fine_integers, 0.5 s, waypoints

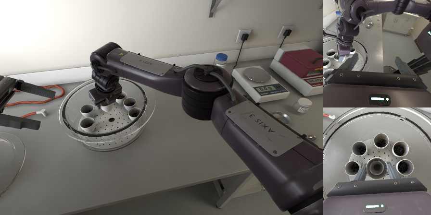R 683 103 160, 39 21 -89, 48 -88 0, 56. L 477 205 361, -7 -86 -50, -99 1 13, 110. Camera 136 -14 657, 68 -15 -72, -22 -98 0
68330,10272,16016,-28620,-7255,-6747,5637,47685,20545,36090,16028,-14988,7865,11000

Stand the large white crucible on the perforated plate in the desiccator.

68371,10435,13415,-28622,-7252,-6741,4652,47684,20538,36090,16032,-15000,7871,11000
